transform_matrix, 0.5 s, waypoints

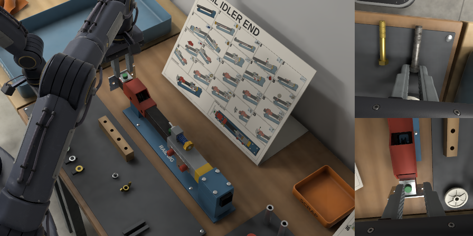R 514 126 146, -1 -1 -100, -100 0 1, 28. L 325 233 15, 5 0 -100, 0 100 0, 13. Base. Camera 54 -800 1206, 36 52 -78, 82 -57 0
right matrix: 0.000 -1.000 -0.009 0.514 -1.000 0.000 -0.006 0.126 0.006 0.009 -1.000 0.146; gripper: 0.028
left matrix: -0.999 -0.004 0.051 0.325 -0.004 1.000 -0.001 0.233 -0.051 -0.001 -0.999 0.015; gripper: 0.013
base: 0.000 0.000 0.000

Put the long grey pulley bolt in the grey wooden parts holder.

right matrix: 0.002 -1.000 -0.002 0.525 -1.000 -0.002 -0.001 0.141 0.001 0.002 -1.000 0.107; gripper: 0.000
left matrix: -0.999 -0.003 0.053 0.324 -0.003 1.000 -0.002 0.233 -0.053 -0.002 -0.999 0.012; gripper: 0.031
base: 0.000 0.000 -0.001
